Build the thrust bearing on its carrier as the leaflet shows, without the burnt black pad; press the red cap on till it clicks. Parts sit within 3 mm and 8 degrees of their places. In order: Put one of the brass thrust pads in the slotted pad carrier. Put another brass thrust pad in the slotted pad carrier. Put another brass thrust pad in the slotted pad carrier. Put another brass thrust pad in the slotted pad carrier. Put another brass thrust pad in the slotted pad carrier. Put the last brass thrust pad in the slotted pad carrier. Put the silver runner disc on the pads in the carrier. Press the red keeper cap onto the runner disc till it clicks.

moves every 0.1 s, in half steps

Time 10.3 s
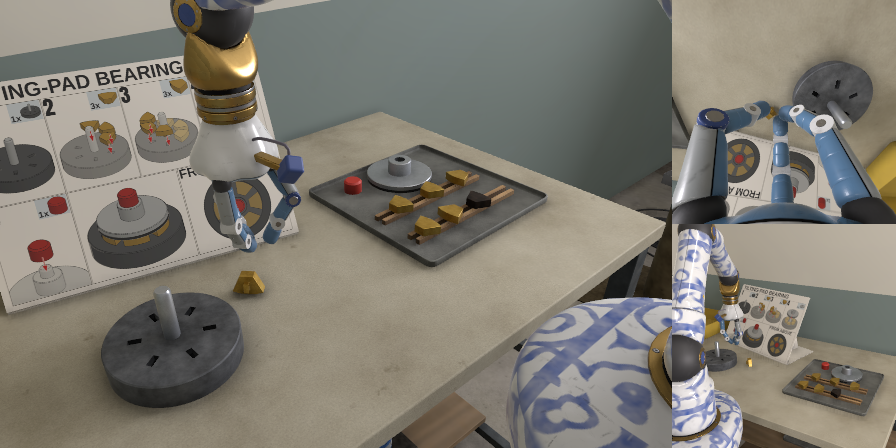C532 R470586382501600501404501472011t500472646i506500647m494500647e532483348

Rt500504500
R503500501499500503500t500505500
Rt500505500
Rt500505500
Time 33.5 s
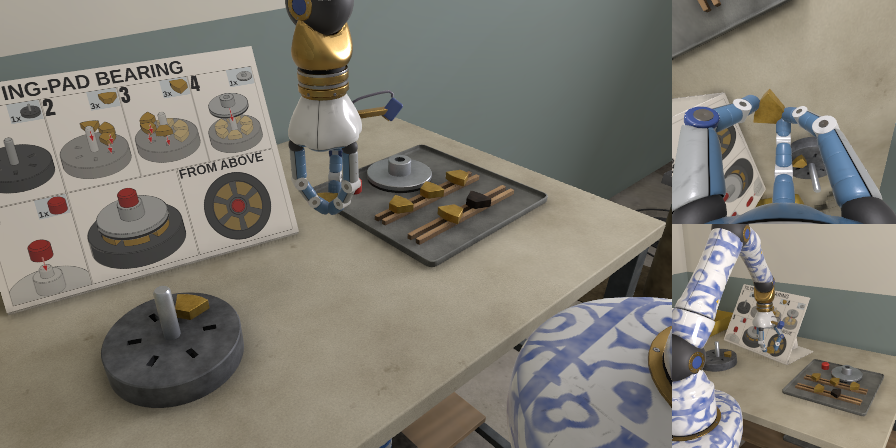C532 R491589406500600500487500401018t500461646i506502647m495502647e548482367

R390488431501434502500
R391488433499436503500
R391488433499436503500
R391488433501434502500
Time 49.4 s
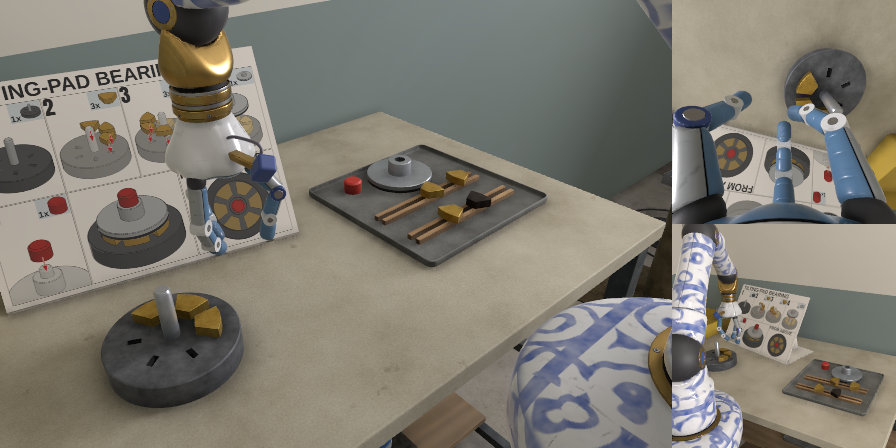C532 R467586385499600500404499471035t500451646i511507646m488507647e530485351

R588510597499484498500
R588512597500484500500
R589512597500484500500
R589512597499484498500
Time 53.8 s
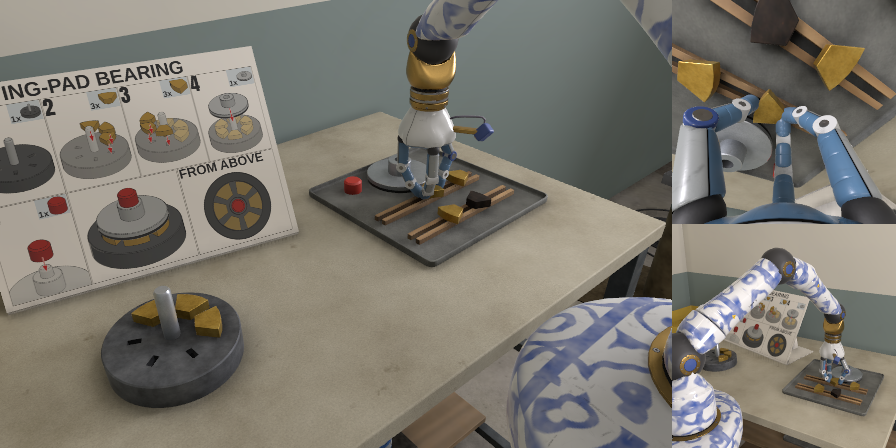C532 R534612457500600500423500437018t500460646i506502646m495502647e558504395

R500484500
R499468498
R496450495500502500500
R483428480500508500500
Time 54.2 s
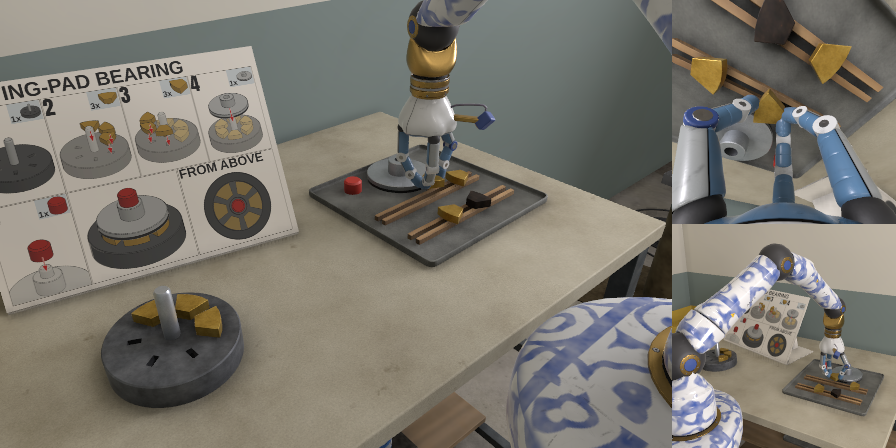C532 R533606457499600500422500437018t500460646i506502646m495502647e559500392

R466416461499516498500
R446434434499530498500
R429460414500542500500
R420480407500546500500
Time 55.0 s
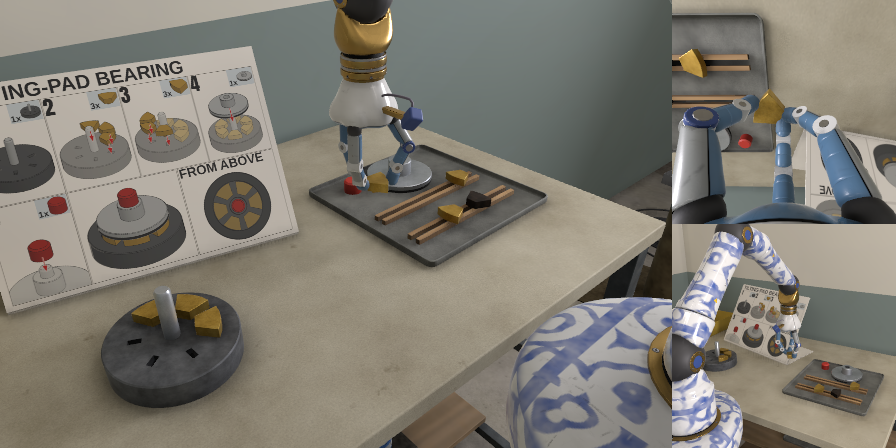C532 R505590424500600501401500489018t500461646i506502646m495502647e545484368

R421490404498546501500
R420490407498546501500
R420490407500548500500
R419490405499548498500
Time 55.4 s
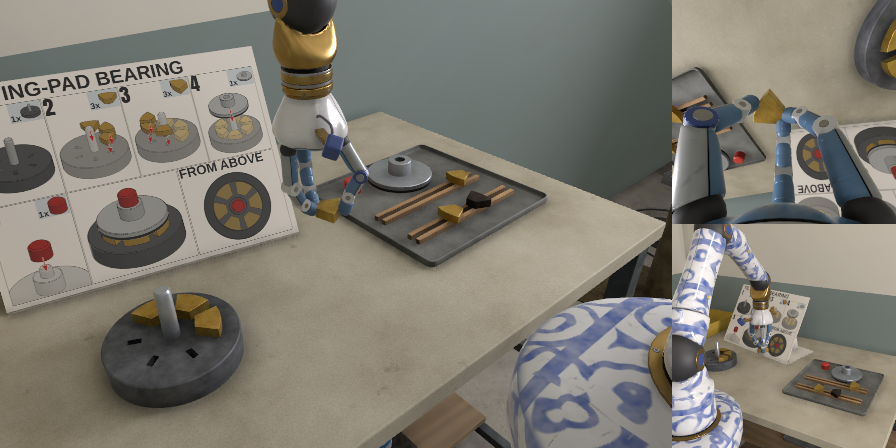C532 R487588403500600501403499524018t500461646i506502646m495502647e538482356

R420490407500548500500
R422492406500548500500
R422490406500546500500
R419492405498544501500
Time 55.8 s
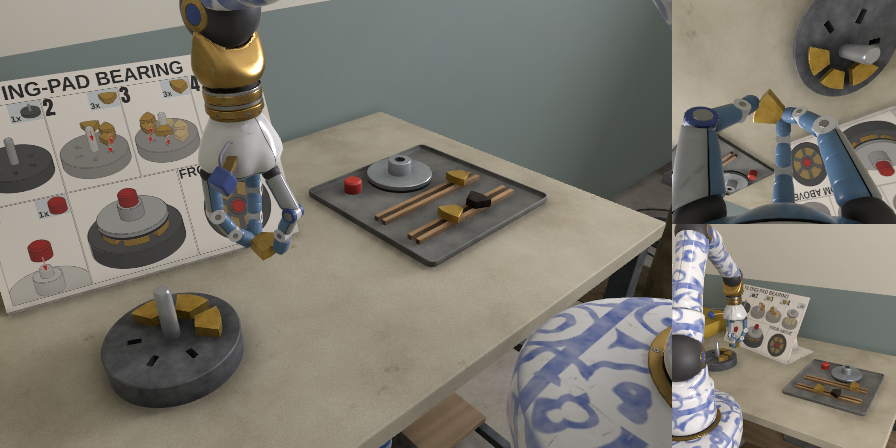C532 R470586383500600501417500556018t500461646i506502646m495502647e530484345

R423496410498540501500
R435504425500526500500e463524458
R449514441501512502500
R468532467
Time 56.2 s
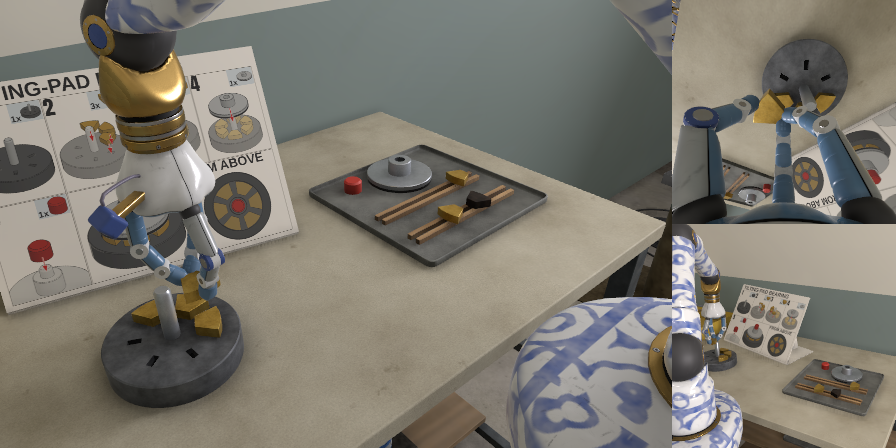C532 R455588367500600501430500572018t500461646i506502646m495502647e522489337

R484548489
R492558501
R495556504
R496542506
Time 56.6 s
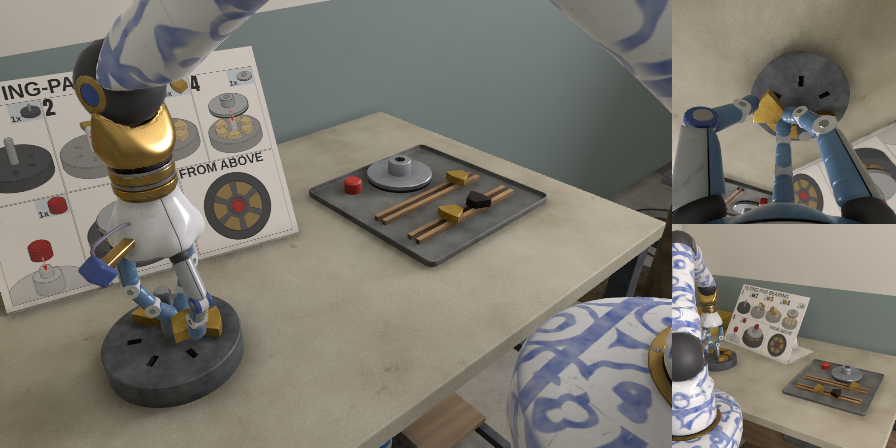C532 R452599365500600500430500572018t500461646i506502646m495502647e517495337

R497528505500500500500
R501518502
R501510502
hold
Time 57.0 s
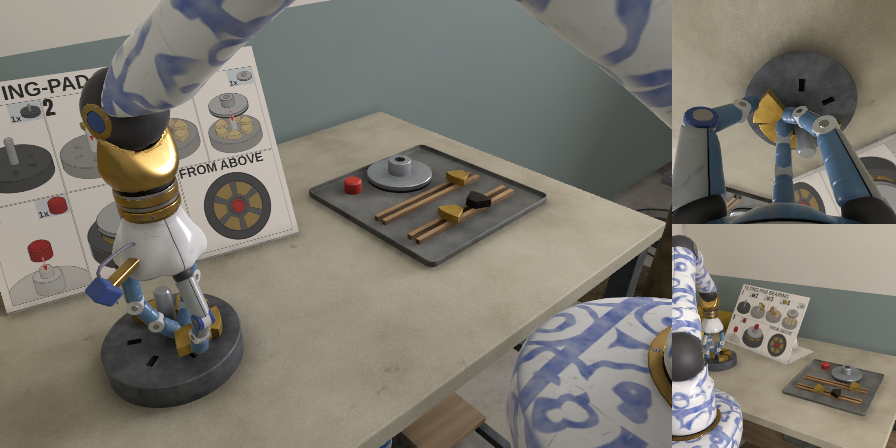C532 R452604366500600500430500572018t500461646i506502646m495502647e515497338

R500500500
hold
hold
R498502501
R496506501500502500500
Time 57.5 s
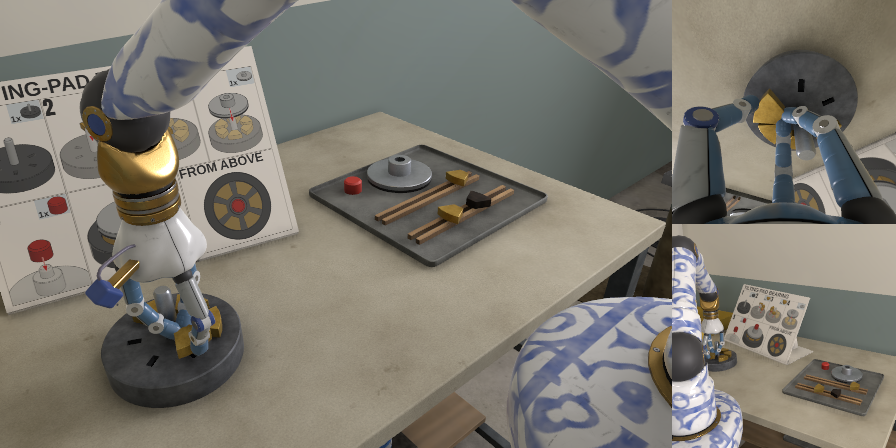C532 R452605366500600500431500572018t500461646i506502646m495502647e515497338

R498508501
R500506500
R500506500
R500506500
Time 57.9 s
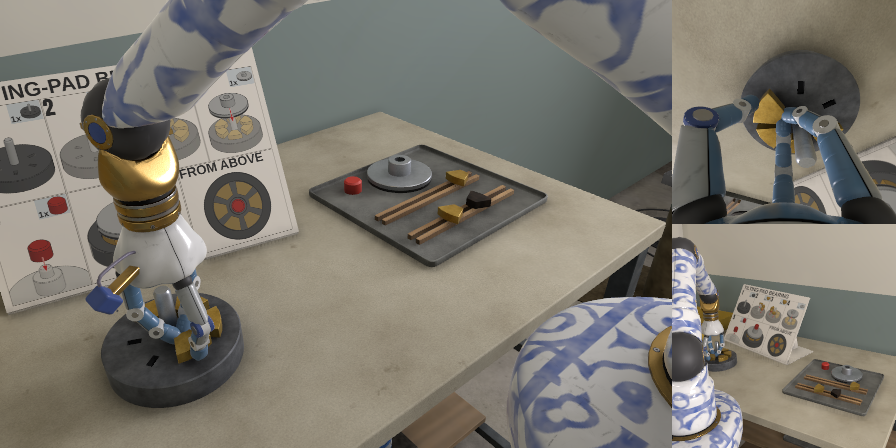C532 R451606366500600500431500572018t500460646i506502646m495502647e514499339

R500506500
R500508500
hold
hold
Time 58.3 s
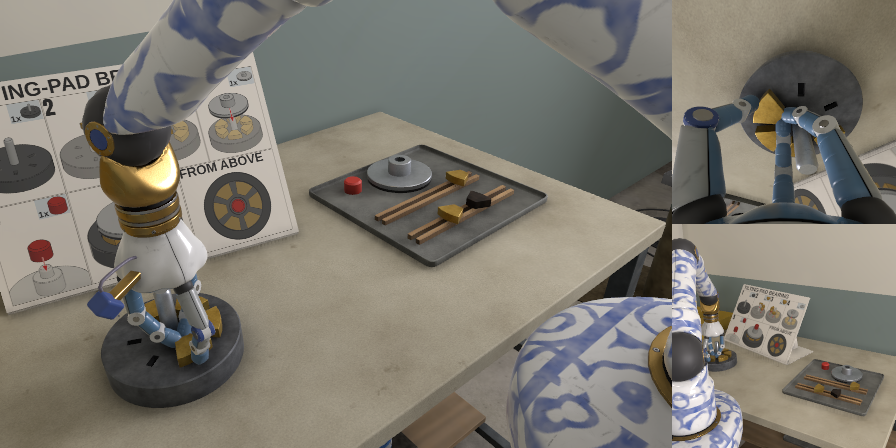C532 R451608366500600500431500572018t500460646i506502646m495502647e513499339

hold
Rt500488500i503503500m496503500
Rt500486500
Rt500485500i503503500
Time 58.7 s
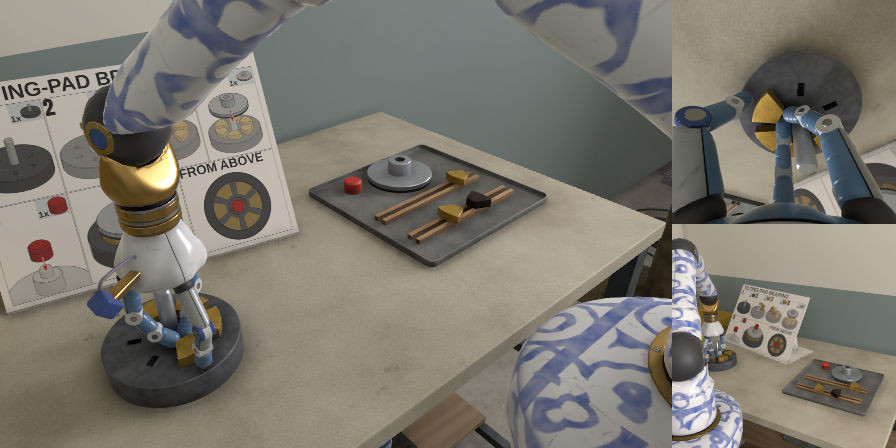C532 R451608366500600500431500572029t500449647i508504646m492504647e513499339

R502500499t500494500i504503501m496503500
Rt500502500
Rt500505500m497502500
Ri501501500m497502501
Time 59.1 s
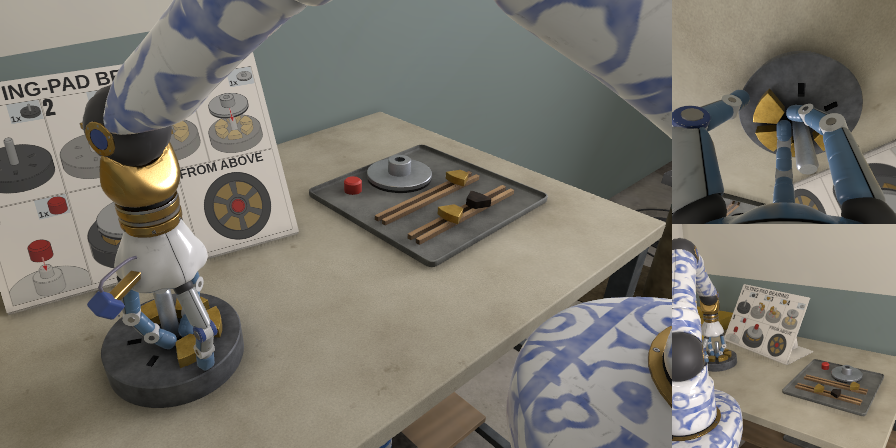C532 R451608366500600500431500572034t500449646i511506647m490506646e513499339

Rt500503500m495503501
Rm495503501
Rt500501500m494502501
Rm495501502
Rm496499502
Rm498496501
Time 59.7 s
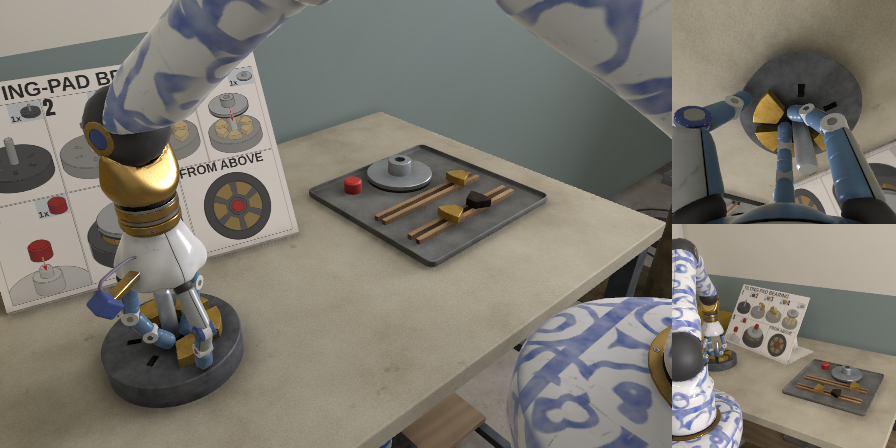C532 R451607366500600500431500572035t500451646i511506647m487508647e513499339

R501494502m499494501
R500486500m500493500
R502464499m500494500
R504440499m501499499
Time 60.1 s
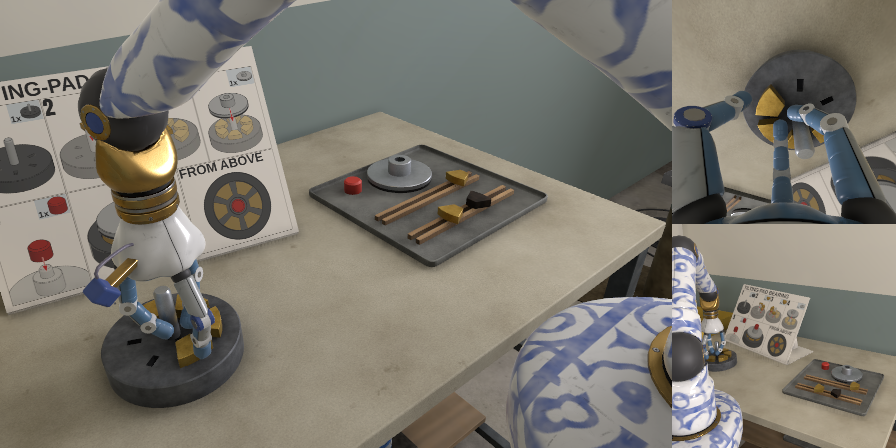C532 R452602366500600500431500572034t500451646i511507647m487502647e515497338

R509412501m501503500
R519398506500504500500m501505500
R549428534500516500500
R578470562499530498500
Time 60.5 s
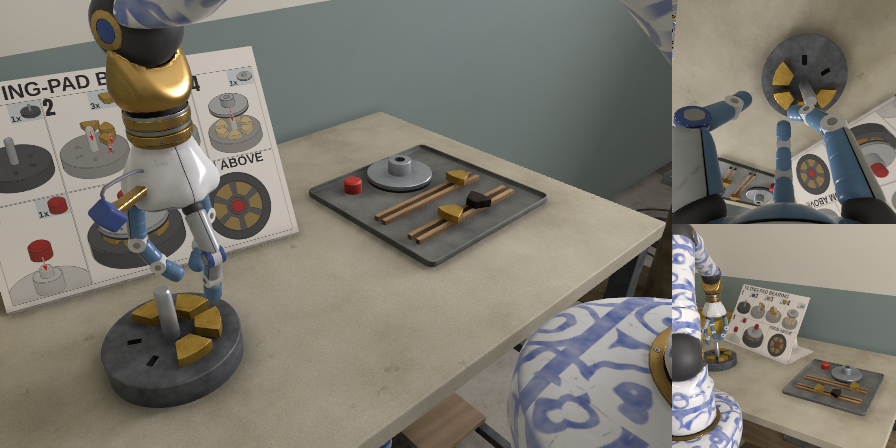C532 R459586371499600501437499578034t500451646i511507647m489506647e523487338

R592498579497542499500
R595508582499550498500
R597510581499552498500
R597510581500552500500e525486519
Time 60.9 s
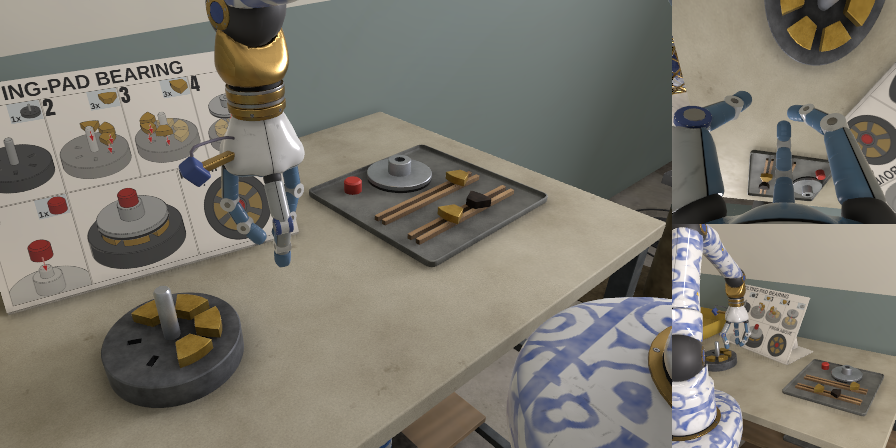C532 R480587388499600500469500595034t500451646i511507647m489506647e532481343

R597510581502552499500
R594510580501552497500
R595510582499552498500
R598510583499552498500
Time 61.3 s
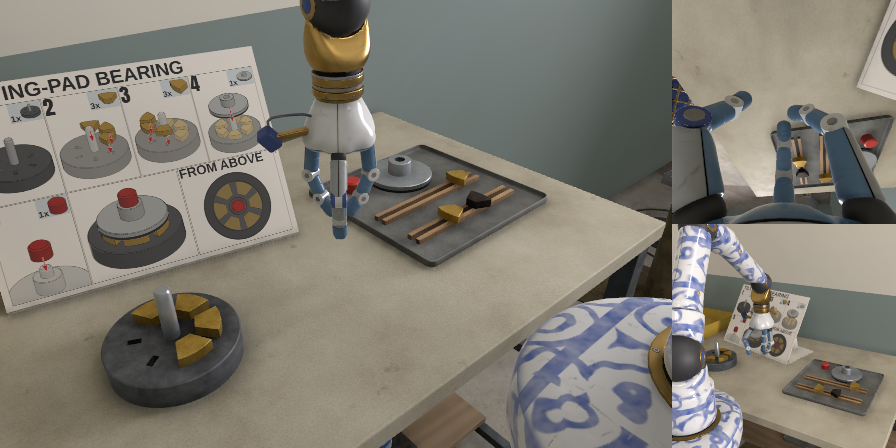C532 R501589406499600500508501600034t500451646i511507647m489506647e536480349

R597510581502552499500
R594512580502552499500
R594510580500552500500
R595510582500552500500
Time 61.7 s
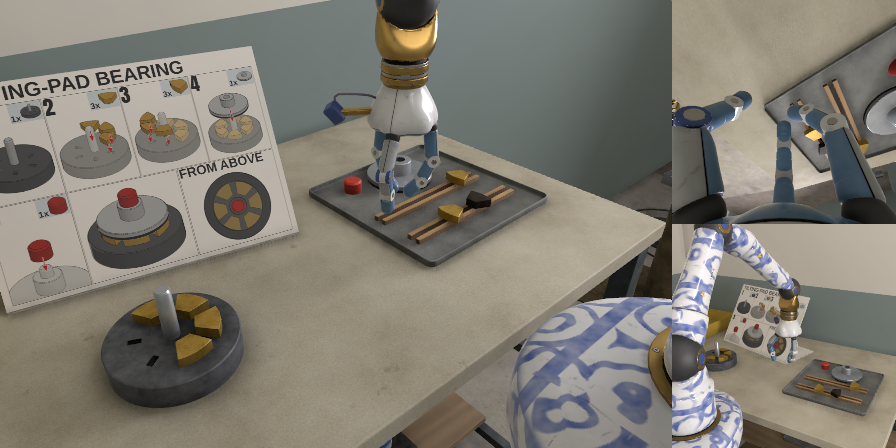C532 R522592423499600499545501589034t500451646i511507647m489506647e540481358

R597512581501552497500
R594516580501550497500
R588528574500544500500
R579538566500534500500
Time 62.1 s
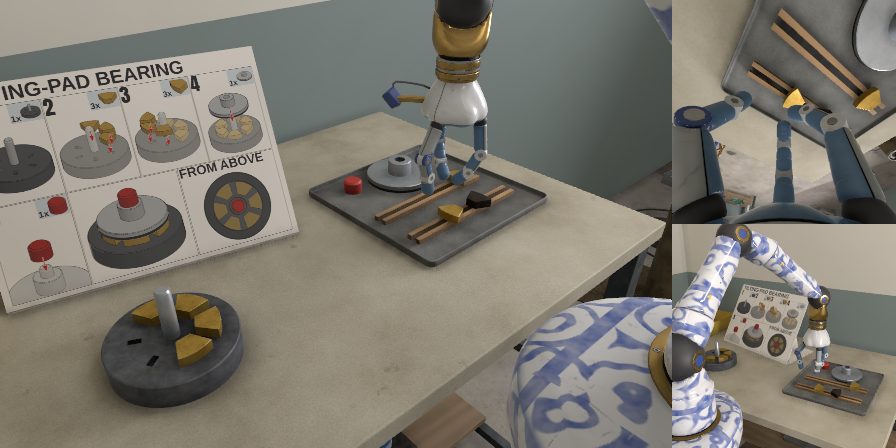C532 R542597439500600499573501568034t500451646i511507647m489506647e542487370

R553544545502518499500
R524542521502506499500
R506528506
R503514501502500499500
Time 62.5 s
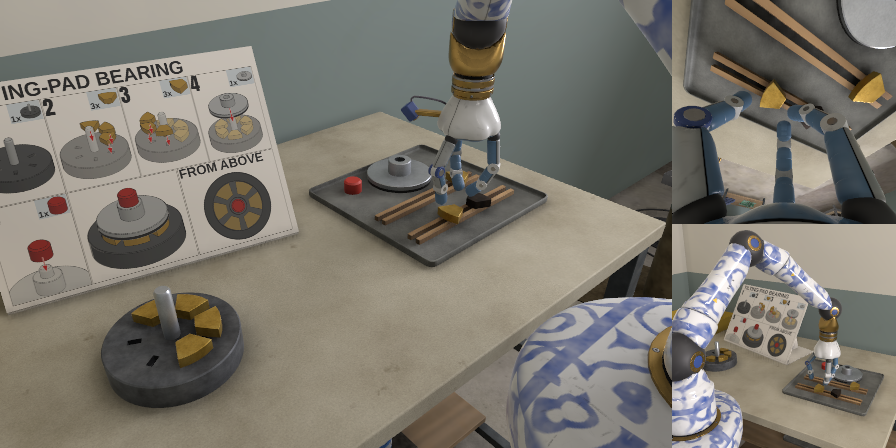C532 R547604444500600499577500564034t500451646i511507647m489506647e543493378

R500506500
hold
hold
hold
R501508502500502500500
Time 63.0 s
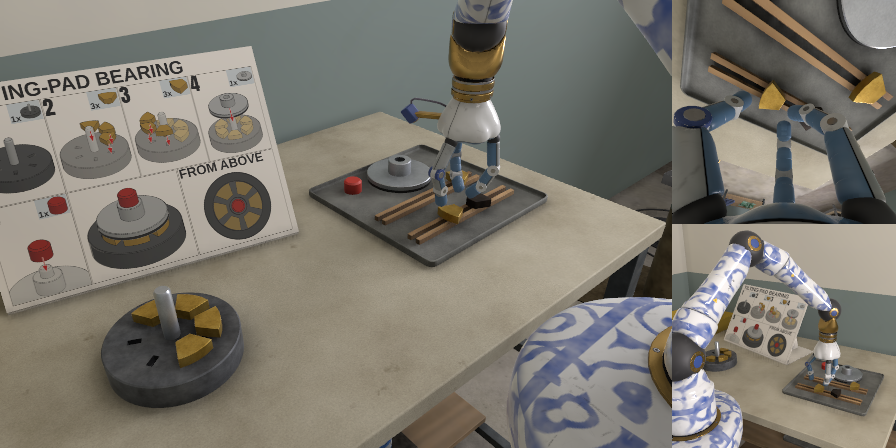C532 R547605444500600500577500564034t500451646i511507647m489506647e543494378

R499520503500504500500
R499528503
R499530503
R500524500
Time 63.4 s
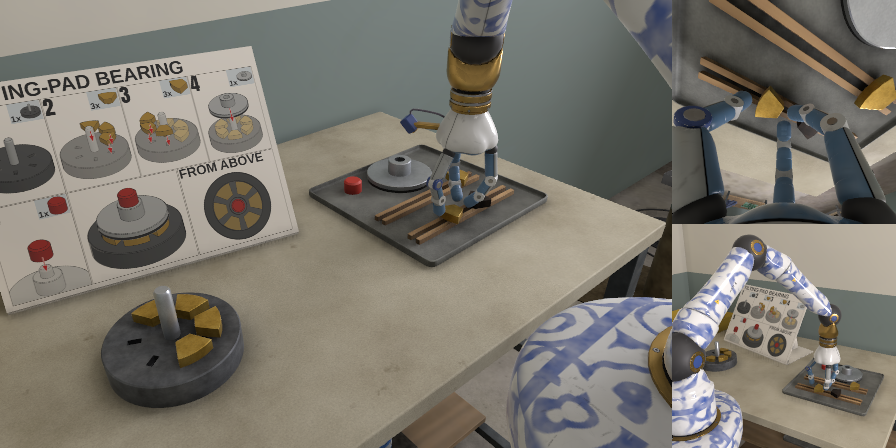C532 R547610444500600500578500563034t500451646i511507647m489506647e542497381

R500516500
R500506500
hold
hold
Rt500505500i495497500m505497500
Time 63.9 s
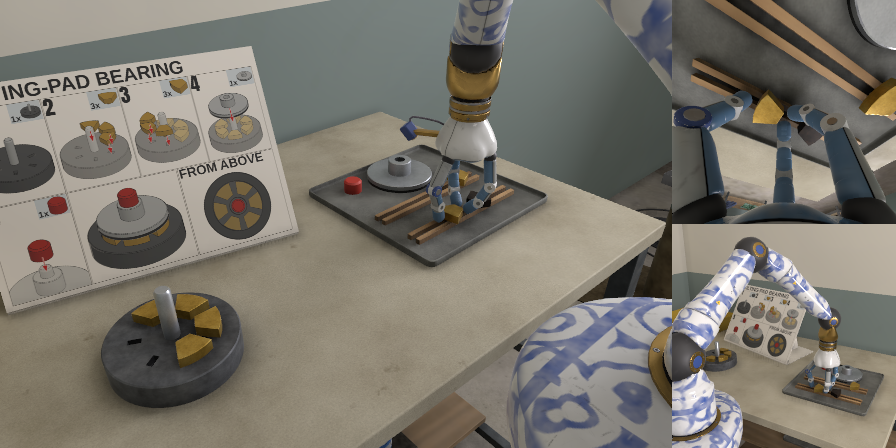C532 R547612444500600500578500563034t500451646i511507647m489506647e542498382

hold
Rt500505500i495497500m505497500
Rt500505500i495497499m505497499
Rt500505500
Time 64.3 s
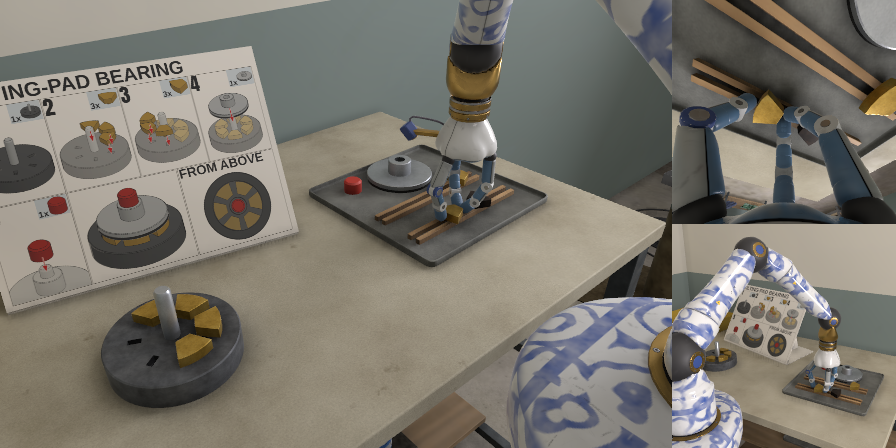C532 R547612444500600500578500563023t500457647i507504647m493504647e542498382

Rt500505500
Rt500503500i494497497m506497497
Rt500509498i487493492m513493492
Rt500515496i481490486m519489486
Rt500516495i480489485m521489485
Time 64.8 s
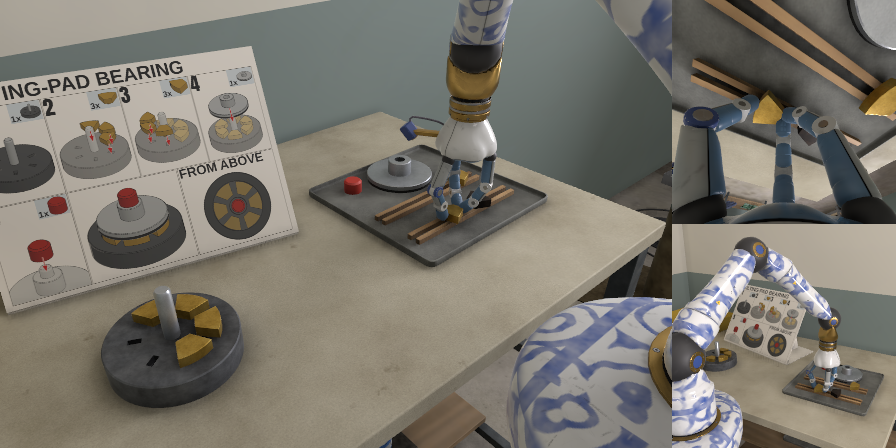C532 R547612444500600500578500563018t500460646i505502646m495502647e542498382

R500498500t500516495i479489485m521489485
R500492500t500516496
R500484500i480489486e497494491
R499464498e499484484
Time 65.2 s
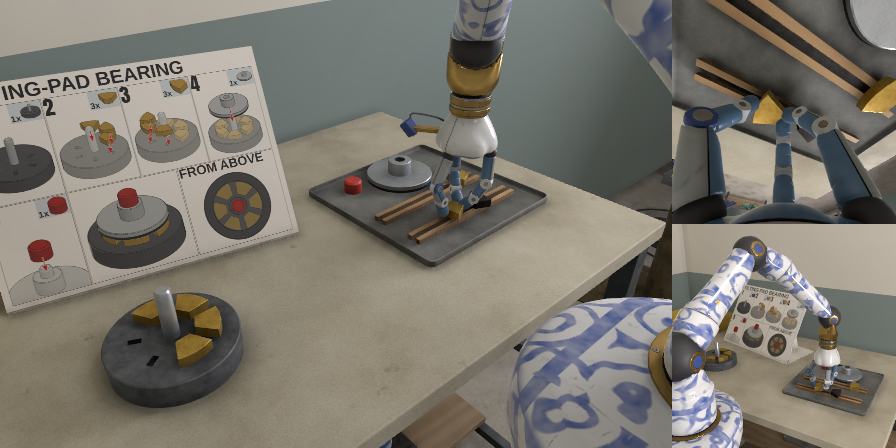C532 R547610444500600500578500563018t500461646i505502647m495502647e542497381

R494444494500502500500e502472474
R474426479500504500500e498460456
R449418462500504500500e490456440
R422438444500508500500e477464432
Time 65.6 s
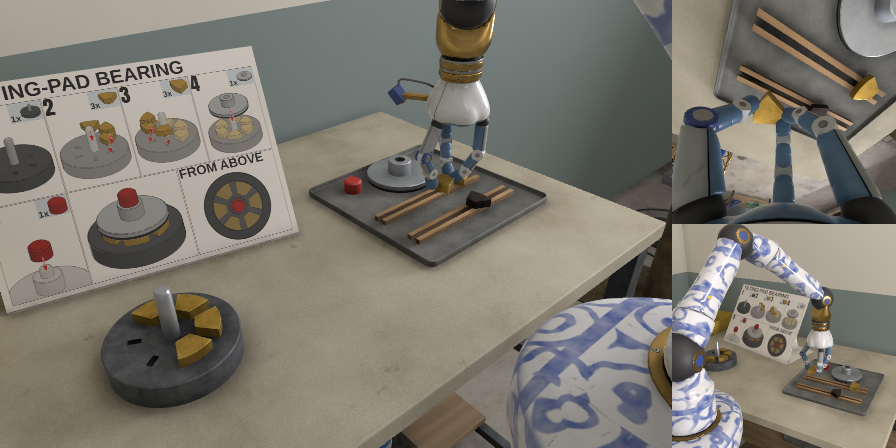C532 R539594439500600501580500561018t500461646i505502647m495502647e541489371

R405468431498512501500
R397486425497514499500
R397490425499514498500
R396490423500514500500
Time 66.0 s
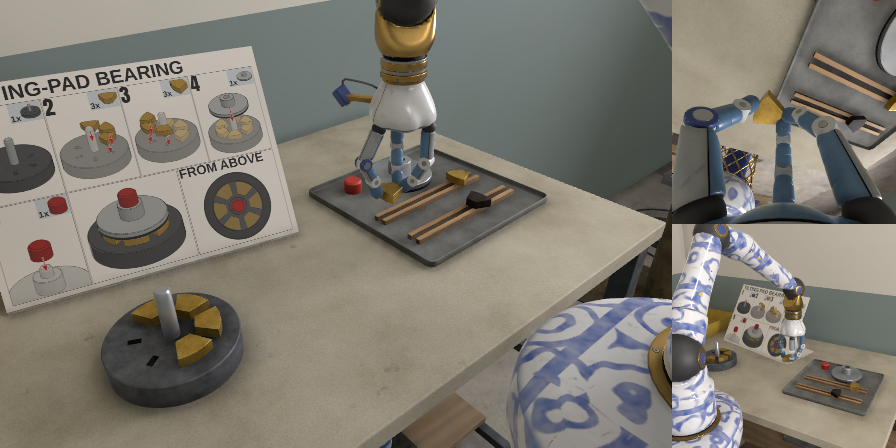C532 R517591423500600501585499552018t500461646i505502647m495502647e534485357

R394490424498514501500
R394490424498512501500
R395490426500512500500
R397490425500514500500
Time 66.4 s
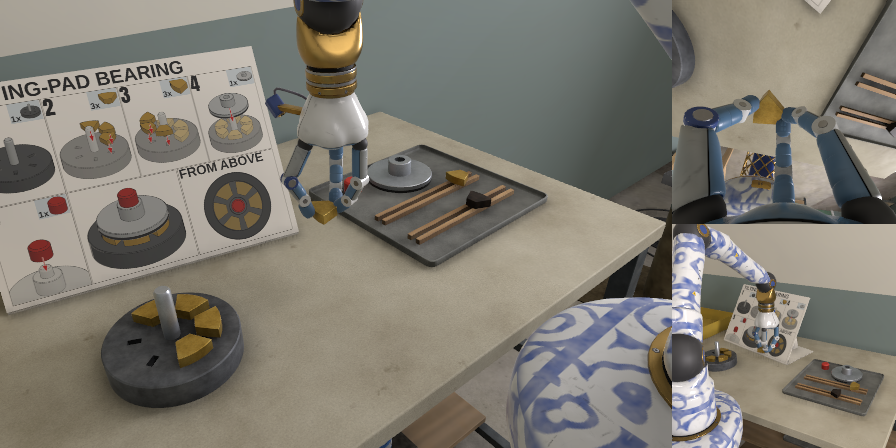C532 R494589407500600501590499543018t500461646i505502647m495502647e528486345

R397490425498514501500
R397492425498512501500
R397492425501512502500e465528453
R396492423501514502500e464532455
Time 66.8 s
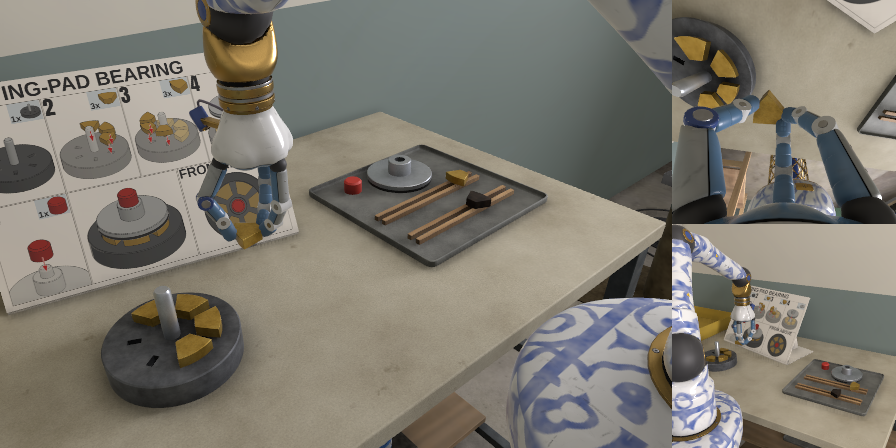C532 R471588391500600501594499534018t500461646i505502647m495502647e520490335

R396490423500514500500
R395492426498512501500
R397496427499512503500
R411500435
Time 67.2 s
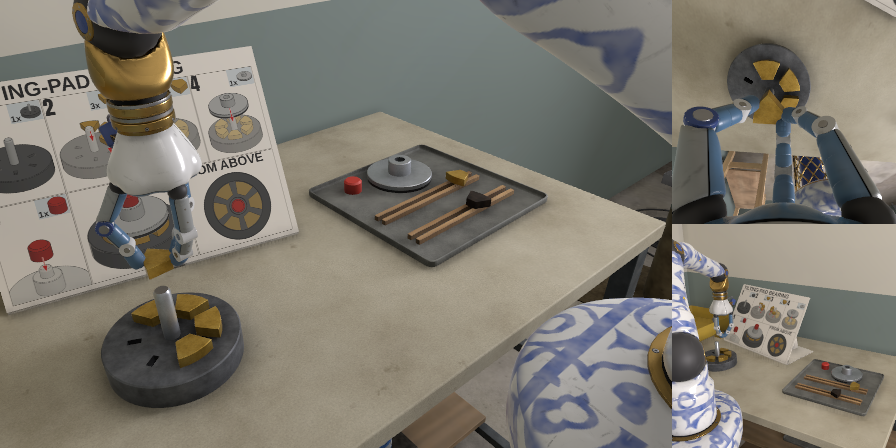C532 R449586375500600500597500525018t500461646i505502647m495502647e513499329

R427506446501504502500
R455528467
R480548486
R497558497
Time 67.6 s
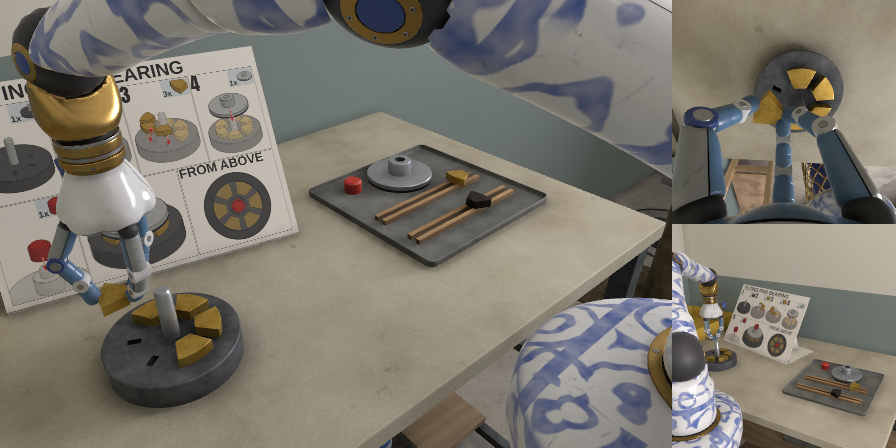C532 R440594368500600500597500524018t500461646i505502647m495502647e507508327

R507558502
R508546504
R507530502
R503518501
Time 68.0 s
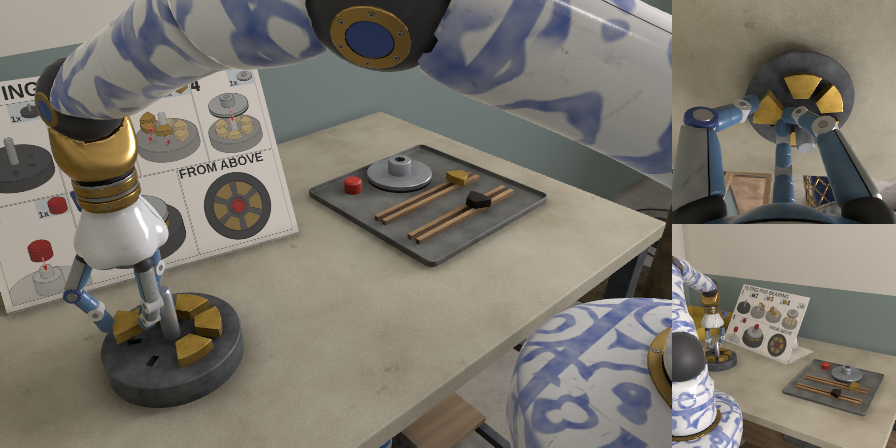C532 R442603369500600500597500524018t500461646i505502647m495502647e506511327

R503510501
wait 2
R500498500
hold
R500500500
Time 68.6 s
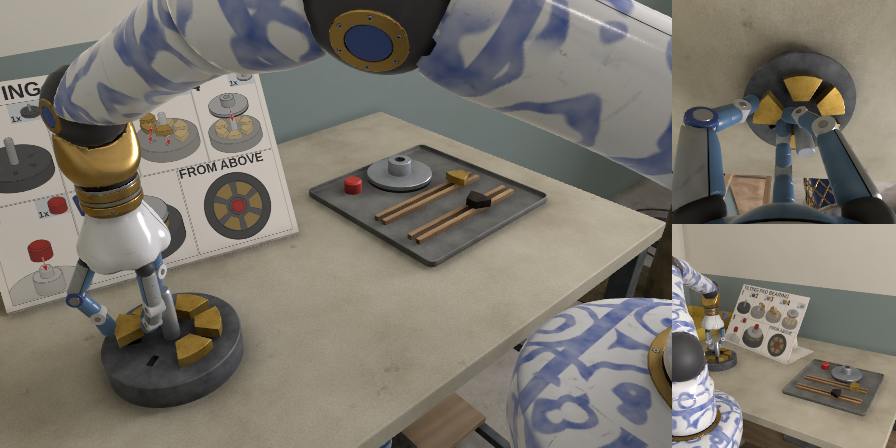C532 R442604369500600500597500524018t500461646i505502647m495502647e506511327

R501504502
R499506504
R499506504
R501506502
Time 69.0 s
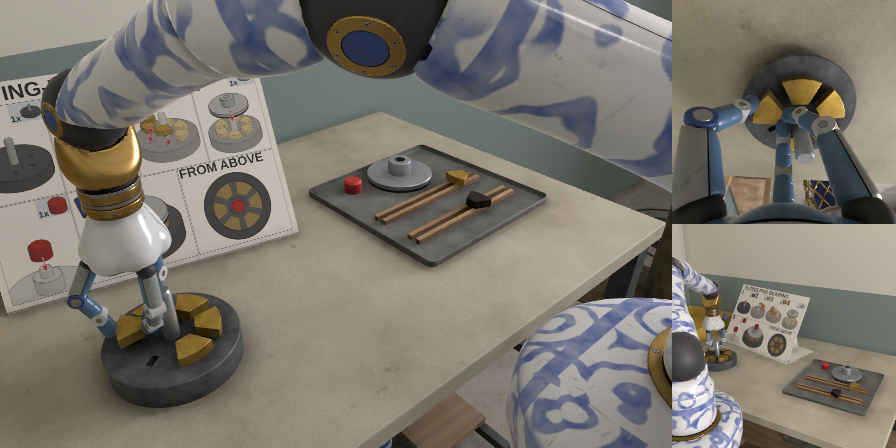C532 R441605370500600500597500524018t500461646i505502647m495502647e505512328

R500508500
R499508498
R500506500
R502508499
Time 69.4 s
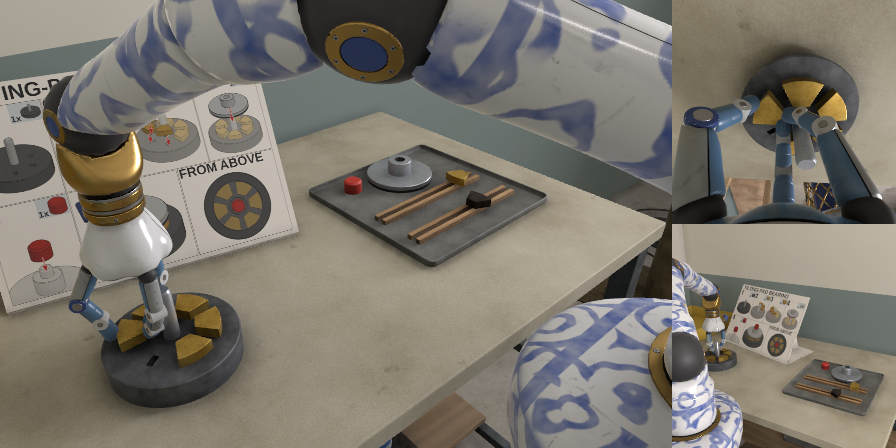C532 R442607370500600500597500524018t500461646i505502647m495502647e505513328

R500506500
hold
hold
hold
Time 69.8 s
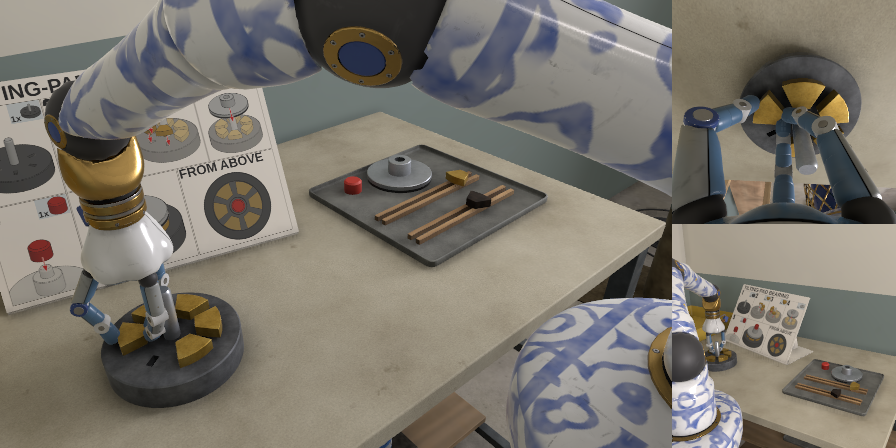C532 R442607369500600500597500524018t500461646i505502647m495502647e505513328

Rt500488500i504503500m496503500
Rt500486500
Rt500486500
R500500500t500494500i504503500m496503500
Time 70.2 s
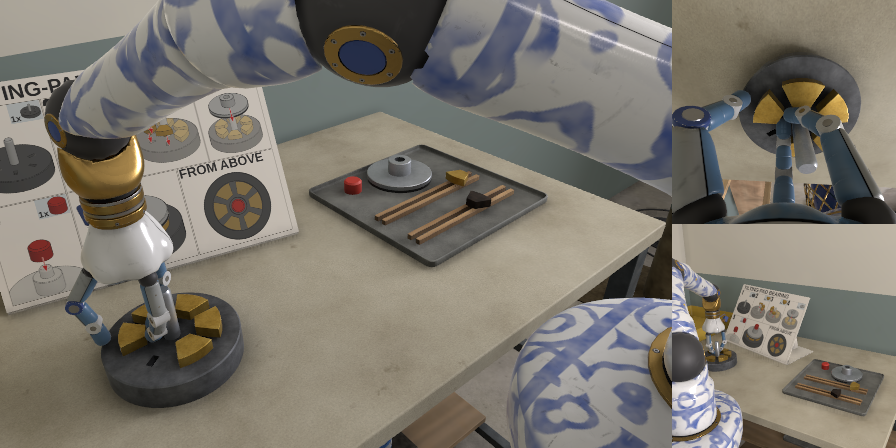C532 R441607369500600500597500524031t500448646i507504646m491504647e505513328

Rt500502500
Rt500504500i504502500
Rt500504500i505502500
Ri507502501
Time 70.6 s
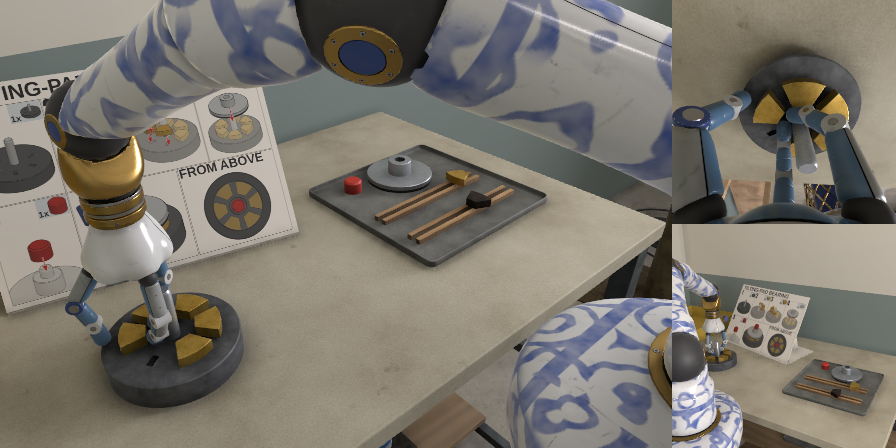C532 R442607369500600500597500524034t500451646i510507645m488506647e505513328

Ri509502503
Ri508501503
Ri506499503
Ri504497502
Ri503495501
R499496503i503495501
R498484501
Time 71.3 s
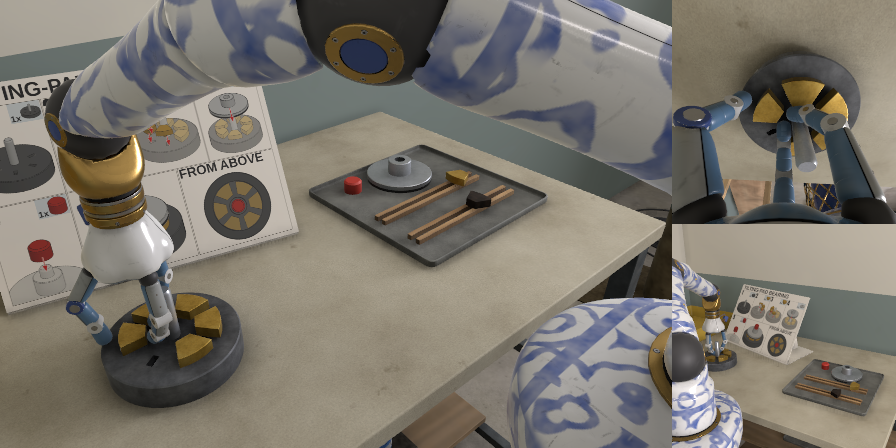C532 R442607369500600500597500524033t500451646i511506646m488507647e505513328

R498460501i504496502
R500436500i504500502
R504410507i500503501e516466499
R515400520i498504499e522460503
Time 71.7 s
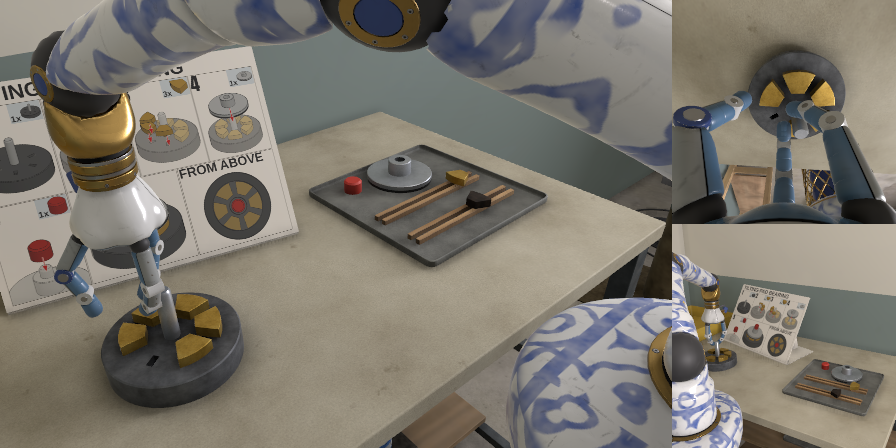C532 R442594370499600500597501524035t500451646i514504648m488507647e508507327

R546432548499496498500e528454514
R578476575499494498500i498502499e529454524
R593502587497492499500i499501500e530460532
R595506588500488500500e529466537
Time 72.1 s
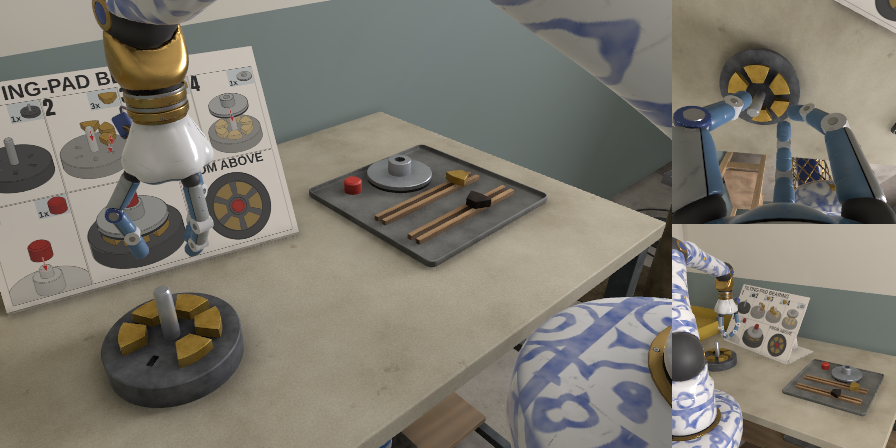C532 R456586384499600500596501528035t500451646i512507647m488507647e514497332

R595508588500488500500
R595508588499488498500
R593508589501488497500
R593508589502488499500
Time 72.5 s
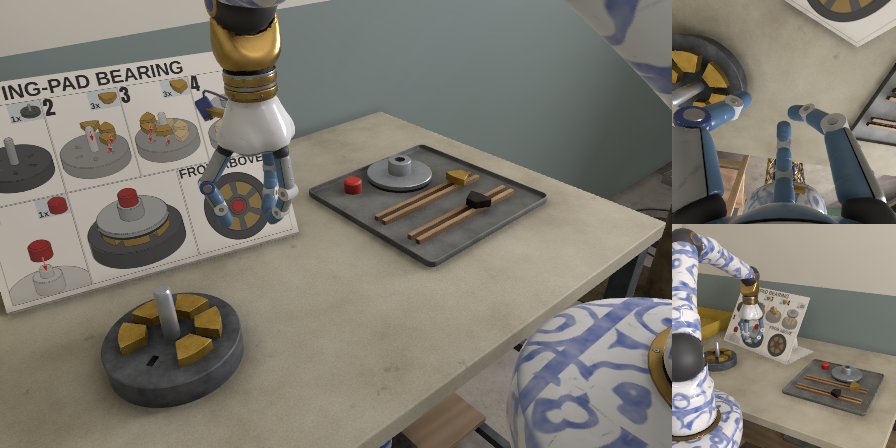C532 R476588403500600500593500537035t500451646i512507647m488507647e520492342

R594508586500488500500
R594508586500490500500
R593508589500490500500
R595508588502488499500
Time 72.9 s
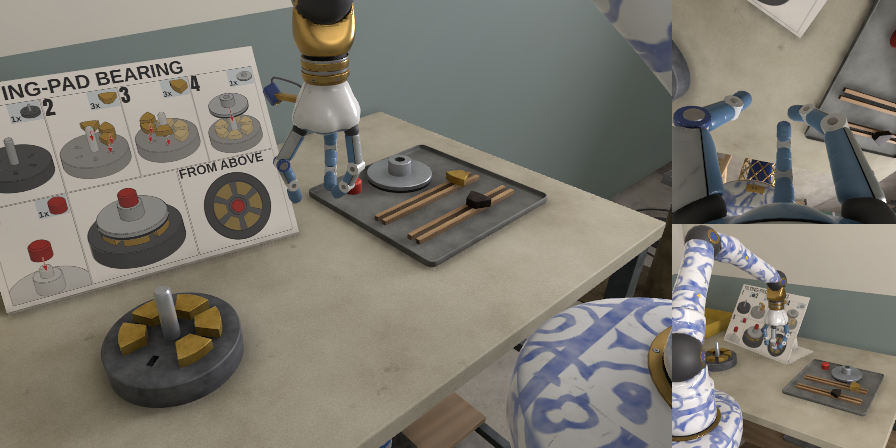C532 R497589421499600500590501544035t500451646i512507647m488507647e526491354

R595508588502488499500
R593508587500488500500e523516562
R593508589500488500500
R593508589502488499500
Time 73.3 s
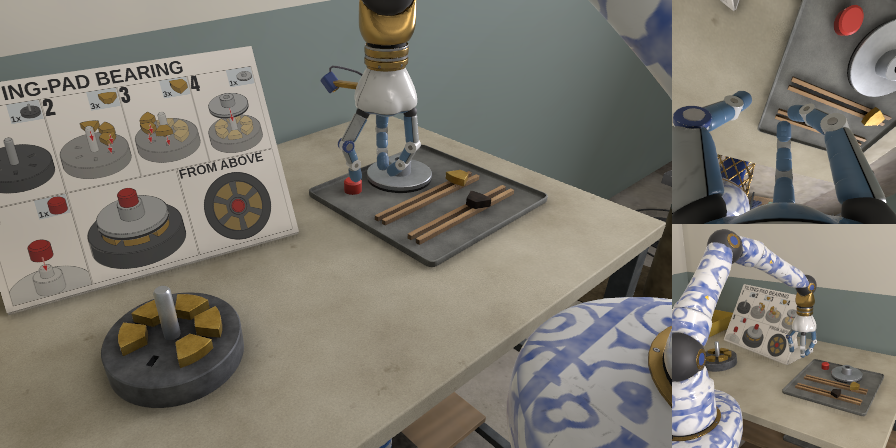C532 R517591440500600499585501553035t500451646i512507647m488507647e532494368

R593508589502490499500
R595508588502490499500
R594510586500488500500
R593512587500488500500
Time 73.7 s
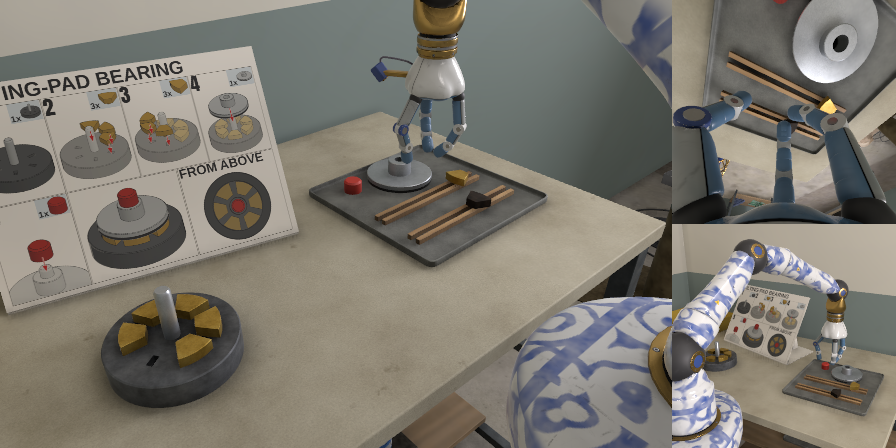C532 R538593459500600499580500560035t500451646i512507647m488507647e541501384

R589524584503490501500
R580538574503494501500
R553544550
R525544525502498499500
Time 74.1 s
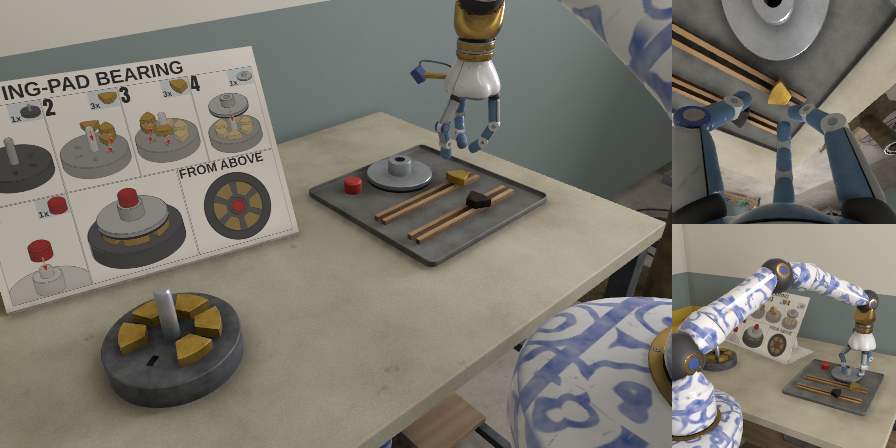C532 R555600474500600499577501564035t500451646i512507647m488507647e552513397

R507530508
R501516502
hold
hold
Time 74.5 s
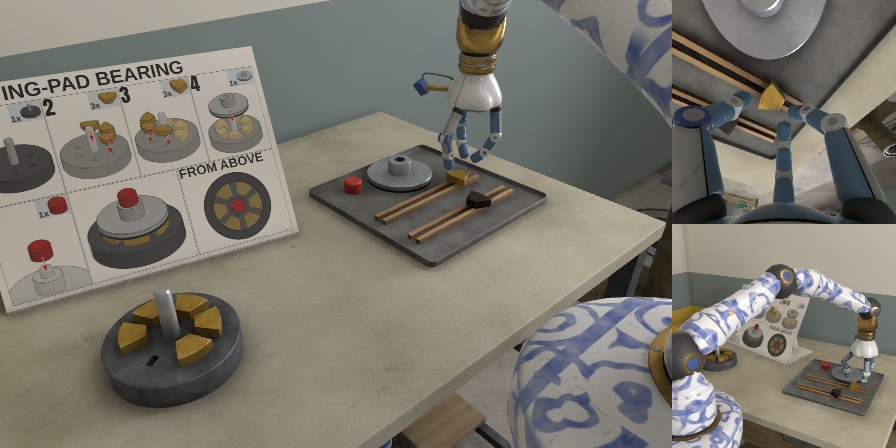C532 R556605475500600500577500564035t500451646i512507647m488507647e552515398

hold
hold
R501510502500502500500
R501520502500504500500
